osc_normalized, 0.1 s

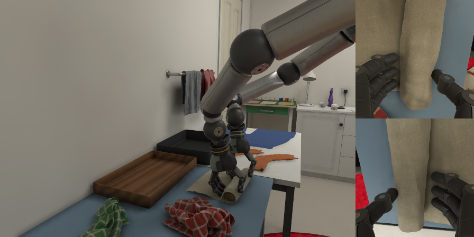R 472 -102 32, -20 21 -96, 98 -3 -21, 50, tips 0 -35 144, 23 33 146, 0 33 146, -23 33 146. L 480 47 33, -21 -19 -96, -98 3 21, 51, tips 0 35 145, 23 -33 147, 0 -33 147, -23 -34 146. Camera 283 869 448, 43 -88 -19, -90 -44 0

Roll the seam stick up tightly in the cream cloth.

[-0.023, 0.002, -0.007, -0.003, -0.027, 0.000, 0.19, 0.000, 0.000, 0.000, 0.000, 0.000, 0.000, 0.000, 0.000, 0.000, 0.000, 0.000, 0.000, -0.023, 0.003, -0.007, -0.003, -0.027, 0.000, 0.20, 0.000, 0.000, 0.000, 0.000, 0.000, 0.000, 0.000, 0.000, 0.000, 0.000, 0.000, 0.000]
